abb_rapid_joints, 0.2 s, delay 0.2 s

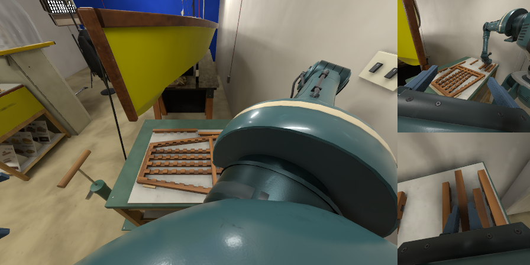R joints 36 98 -117 121 44 -73 14, -47 -527 55, -60 -45 -66, -61 80 1, 19. L joints 35 28 -18 89 -58 89 -77, 446 97 336, -25 -97 -7, -94 26 -21, 110. Torso joints 460. Base. Head -53 43. Camera 79 -66 612, 44 -58 -69, -80 -60 0
T_ROB_R: MoveAbsJ [36.1,97.7,-117.4,121.3,44.4,-72.6,13.5], vmax, fine, tool0;
T_ROB_R: g_MoveTo 18.9;
T_ROB_L: MoveAbsJ [35.5,27.7,-18.1,88.6,-58.2,89.4,-77.4], vmax, fine, tool0;
T_ROB_L: g_MoveTo 110.0;
Set_torso [459.9];
Set_base [0.0,0.0,0.0];
Set_head [-53.0,43.4];

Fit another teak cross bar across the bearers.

T_ROB_R: MoveAbsJ [37.3,98.3,-109.5,132.0,41.6,-86.9,8.9], vmax, fine, tool0;
T_ROB_R: g_MoveTo 0.0;
